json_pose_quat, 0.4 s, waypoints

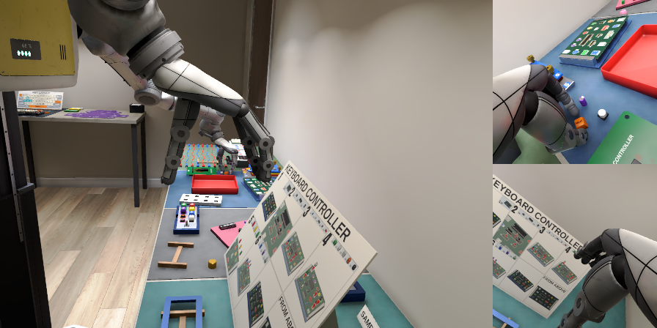R 625 -258 343, 4 2 -100, 91 41 5, 104, tips 9 -10 133, 25 112 135, 7 113 135, -11 113 131. L 368 737 19, 3 -20 -98, -99 13 -6, 12, tips 15 -31 134, 16 -70 135, 7 -47 80, -11 -43 71. Base. Camera 753 -665 480, -20 94 -28, 97 22 6
{"right": {"position": [0.625, -0.258, 0.343], "rotation": [0.013, 0.544, 0.839, 0.021], "gripper": 0.104, "thumb": [0.009, -0.010, 0.133], "index": [0.025, 0.112, 0.135], "middle": [0.007, 0.113, 0.135], "ring": [-0.011, 0.113, 0.131]}, "left": {"position": [0.368, 0.737, 0.019], "rotation": [0.055, 0.655, -0.748, 0.086], "gripper": 0.012, "thumb": [0.015, -0.031, 0.134], "index": [0.016, -0.070, 0.135], "middle": [0.007, -0.047, 0.080], "ring": [-0.011, -0.043, 0.071]}, "base": [0.000, 0.000, 0.000]}

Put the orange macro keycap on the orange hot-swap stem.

{"right": {"rotation": [0.012, 0.544, 0.839, 0.021]}, "left": {"position": [0.368, 0.736, 0.016], "rotation": [0.055, 0.655, -0.749, 0.085], "gripper": 0.008, "thumb": [0.015, -0.034, 0.134], "index": [0.016, -0.067, 0.135]}}
